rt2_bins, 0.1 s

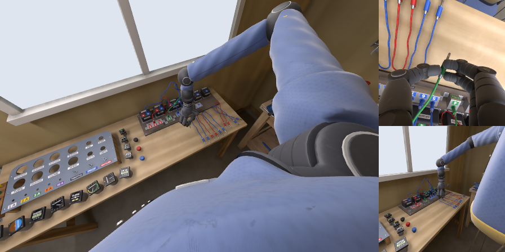R 606 -243 102, -10 0 -99, -33 94 4, 3, tips 0 -13 158, 15 11 158, -15 14 160. Base. Head -24 57. Camera 122 -34 865, 50 -22 -84, -40 -92 0

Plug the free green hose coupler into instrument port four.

0 136 117 138 129 111 142 255 128 128 128 128 127 128 128 128 128 128 128 128 128 128
